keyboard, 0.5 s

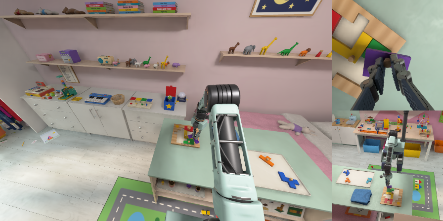R 233 696 569, 0 100 -1, 66 -1 -75, 14. Base. Camera 811, 0 61 79, 100 0 0

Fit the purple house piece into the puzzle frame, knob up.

> a88 f18 w67 e19 x4
